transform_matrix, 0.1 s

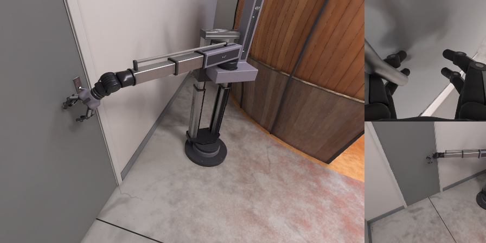R 410 -1013 960, -11 -78 -62, 40 54 -74, 61, tips 18 -39 146, 18 38 147, -18 38 147, -18 -38 147. Camera 1215 -746 1484, -74 27 -62, 29 96 7
matrix: -0.910 0.399 -0.108 0.410 0.328 0.538 -0.776 -1.013 -0.252 -0.742 -0.621 0.960; gripper: 0.061; thumb: 0.018 -0.039 0.146; index: 0.018 0.038 0.147; middle: -0.018 0.038 0.147; ring: -0.018 -0.038 0.147

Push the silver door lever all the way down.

matrix: -0.913 0.397 -0.100 0.410 0.328 0.565 -0.757 -1.011 -0.244 -0.724 -0.645 0.954; gripper: 0.059; thumb: 0.018 -0.036 0.146
